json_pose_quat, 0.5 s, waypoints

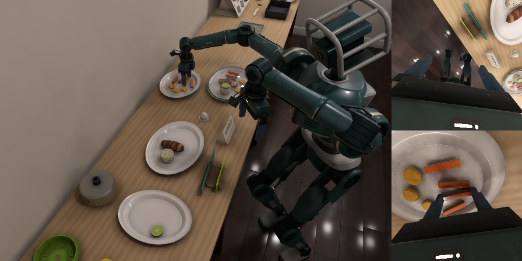R 393 -634 21, -1 -1 -100, -63 -77 1, 65. L 407 88 316, 0 0 -100, 0 -100 0, 110. Base. Camera 839 765 1039, -24 -68 -69, -94 33 0
{"right": {"position": [0.393, -0.634, 0.021], "rotation": [0.006, 0.942, -0.336, -0.003], "gripper": 0.065}, "left": {"position": [0.407, 0.088, 0.316], "rotation": [0.000, 1.000, 0.000, 0.000], "gripper": 0.110}, "base": [0.000, 0.000, 0.000]}

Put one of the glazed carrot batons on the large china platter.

{"right": {"position": [0.412, -0.585, 0.073], "gripper": 0.063}}
